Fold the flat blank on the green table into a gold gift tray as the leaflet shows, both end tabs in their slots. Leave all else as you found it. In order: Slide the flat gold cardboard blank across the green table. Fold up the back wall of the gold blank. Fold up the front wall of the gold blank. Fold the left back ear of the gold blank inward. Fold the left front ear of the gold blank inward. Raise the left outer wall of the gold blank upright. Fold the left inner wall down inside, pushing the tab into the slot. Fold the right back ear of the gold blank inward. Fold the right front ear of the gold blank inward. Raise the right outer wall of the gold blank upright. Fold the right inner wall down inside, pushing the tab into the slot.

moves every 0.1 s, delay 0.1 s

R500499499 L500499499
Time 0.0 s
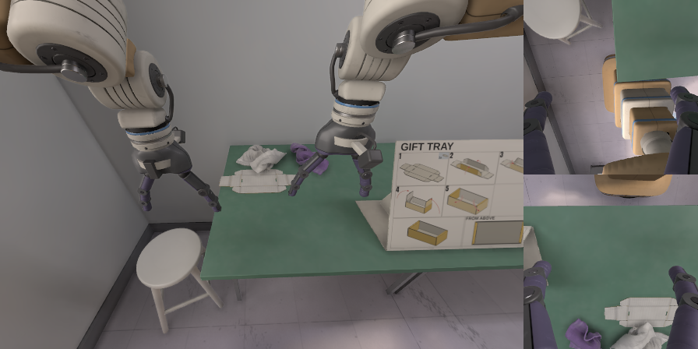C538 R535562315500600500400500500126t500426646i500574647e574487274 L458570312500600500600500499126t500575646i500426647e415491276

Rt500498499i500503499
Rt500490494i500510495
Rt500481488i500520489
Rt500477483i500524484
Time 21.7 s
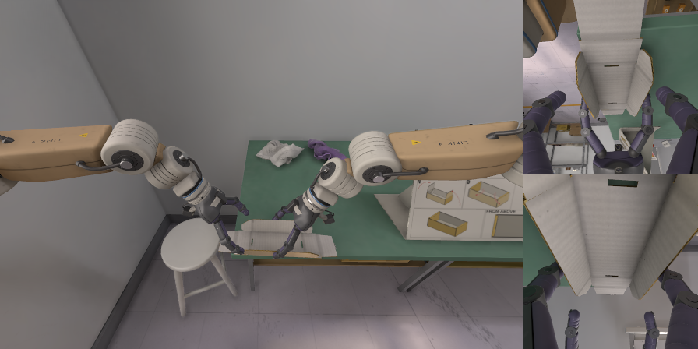C538 R511607321450586501497499400092t500444649i500553650e592525294 L487600320557582498504500600100t500558646i500442646e400532293

R500502511t500510499i500484499 L499505513
R501503509t500512499i500483498 L500505514
R501504504t500512498i500483497 L500503510
R501504501t500508498i500487497
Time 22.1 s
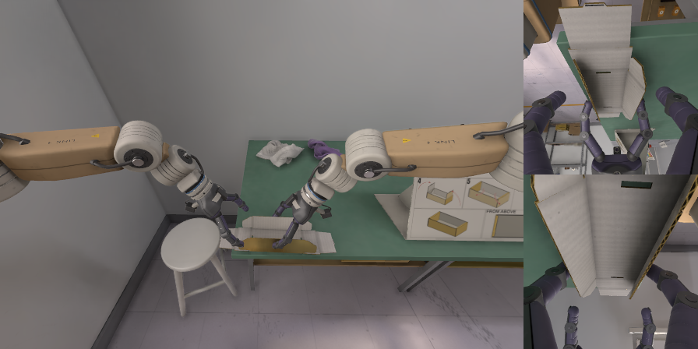C538 R511608325450586501497499400074t500454648i500544648e590527295 L487602325557582498504500600100t500558646i500442646e403533294

Ri500491498
Ri500494498
Rt500502499i500496499
Rt500501500i500498500
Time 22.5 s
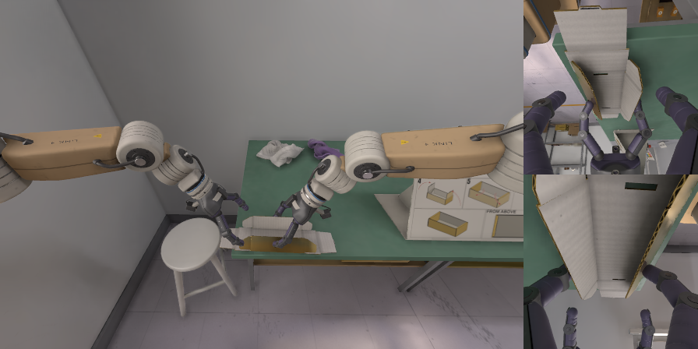C538 R511609325450586501497500400072t500455646i500543647e590527295 L487602325557582498503500600100t500558646i500442646e403533294

Rt500501500i500499500
Rt500501500i500499500
Rt500501500i500499500
Rt500501500
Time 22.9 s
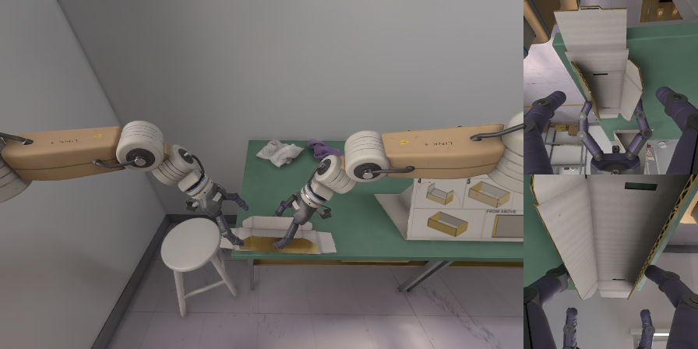C538 R511609325450586501497499400076t500453646i500546646e590527295 L487602325557582498503500600100t500558646i500442646e403533294

Rt500501500i500499500
Rt500501500
hold
hold
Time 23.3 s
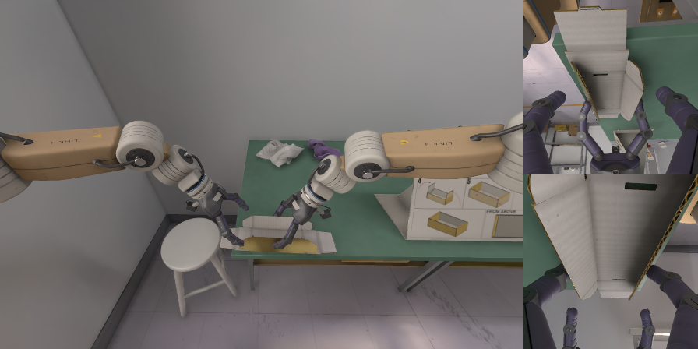C538 R511609325450586501497499400079t500451646i500547646e590527295 L487602325557582498503500600100t500558646i500442646e403533294

hold
R501498496t500501500i500499500
R501496494501499500500
R501495492t500499500i500501500
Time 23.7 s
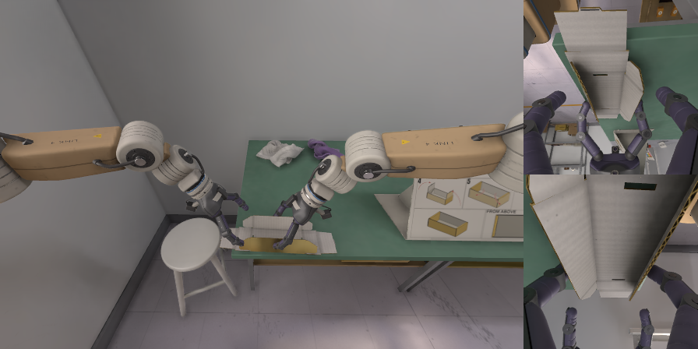C538 R511609324450586501497499400081t500451646i500548646e590527295 L487602325557582498503500600100t500558646i500442646e403533294

R501495491t500501500i500499500
R500497491t500501500 L500499498
R500499492t500505501i500493501 L500499497
R499502494t500510500i500486500 L500499496
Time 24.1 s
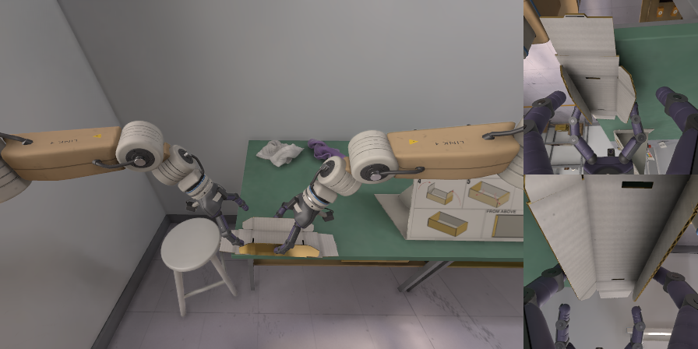C538 R511608322450586501498500400086t500449646i500551646e592526294 L487602325557582498503500600100t500558646i500442646e402533294

R500504496t500514500i500479500 L501499495
R500506497i500480499 L501499493500499500500
R500507498t500510499i500485499 L500498492
R500507499t500506500i500492500 L500498491
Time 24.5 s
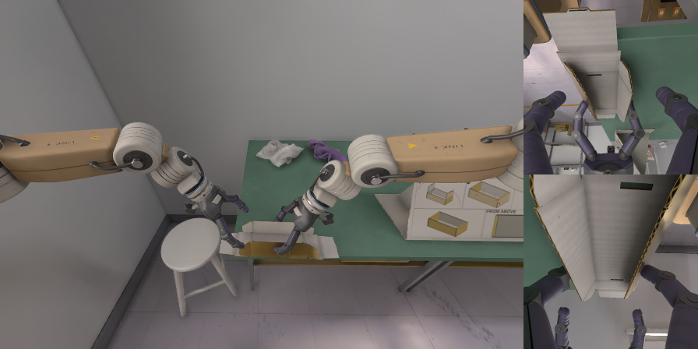C538 R511610321449586501498500400064t500459646i500539646e592527295 L487602323557582499502500600100t500558646i500442646e401533293

R501506500t500503500i500496500 L500499491
R501506499t500501500i500499500 L500500494
Rt500499500i500500501
Ri500500501
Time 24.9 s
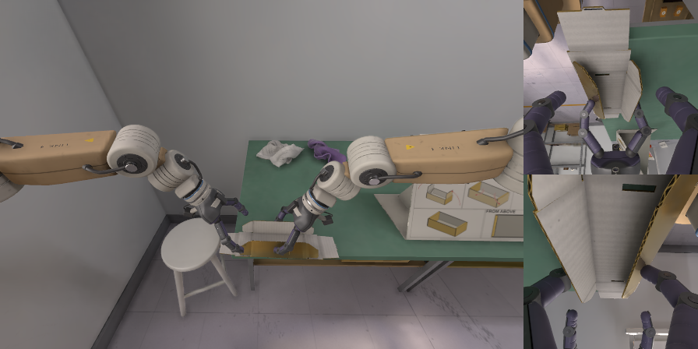C538 R511610321449586500498499400067t500457646i500541646e592528295 L487603321557582499502500600100t500558646i500442646e400533293

Rt500500501i500500501
hold
Ri500500501
Rt500503500
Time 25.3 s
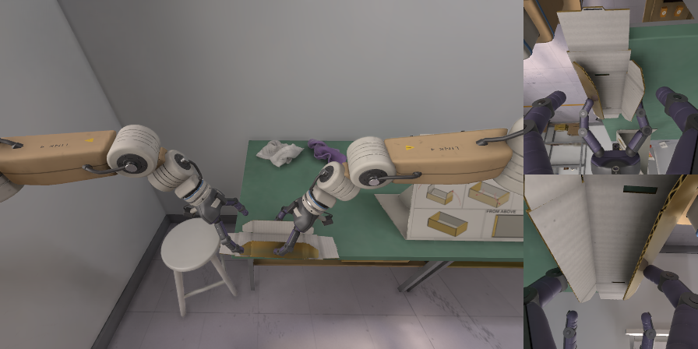C538 R511610321449586501498500400075t500453646i500544646e592528295 L487602321557582499503500600100t500558646i500442646e400533293

R501502498
R501498498502499499500t500503500i500499500
R502495498
R501495498503499500500
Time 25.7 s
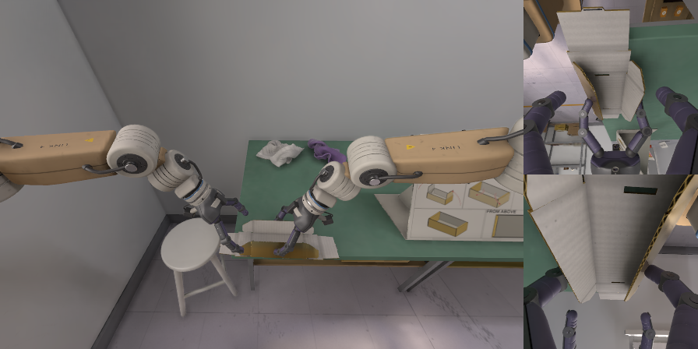C538 R511610321450587501499501400077t500453646i500547646e592527295 L487602321557582499503500600100t500558646i500442646e400533293

R501496498503500500500
R501498497504500500500
R500500497504500500500t500502500
R500501497505500500500
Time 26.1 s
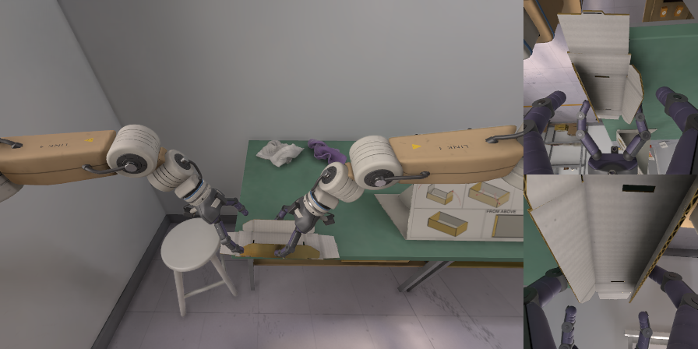C538 R512609320450586505499505400079t500453646i500548646e593526294 L487602321557582499503500600100t500558646i500442646e400533293

R500502497505500500500
R500504498505500500500
hold
hold
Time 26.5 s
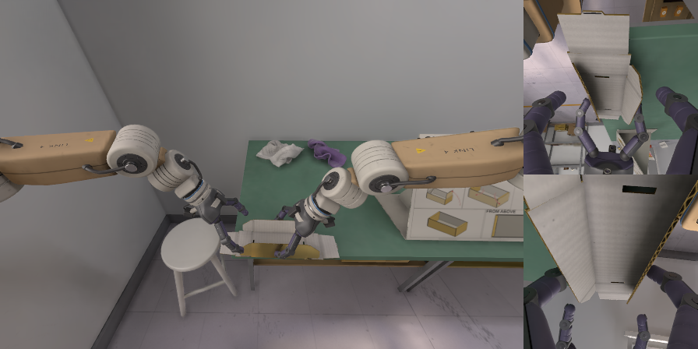C538 R511610320449586510499511401078t500452646i500547646e594527294 L487602321557582499503500600100t500558646i500442646e400533293

hold
R500500499t500504500i500495501 L500498500
R500497500500500499500t500508500i500489500 L499498502
R499496502t500512499i500483499e495495501 L498498503500499500500
R497496503t500513499i500479498 L498498502
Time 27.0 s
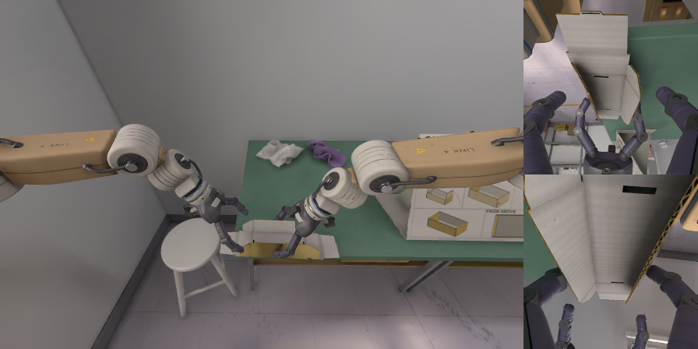C538 R511609320450586510499510401077t500454646i500547646e594526294 L487602321557582499503500600100t500558646i500442646e400533293

R496497504i500480498 L498498502
R496499504501500500500t500512499i500481497 L498499502
R497499504t500512499i500484498 L499498502
R497500502502500500500t500509500i500489499 L499498502
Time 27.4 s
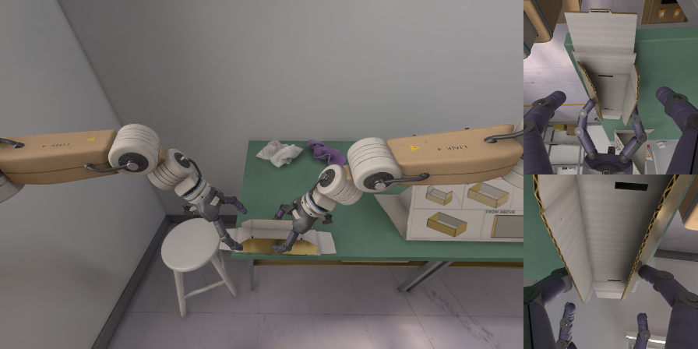C538 R510609322450586510499511401058t500462645i500537646e592526294 L486603323557582499502500600100t500558646i500442646e400533293

R499501501t500504500i500493500 L499498502
R499502500501500500500t500502500i500496500 L498499502
Rt500501500i500497501 L499499501
R500502499t500501500i500498501
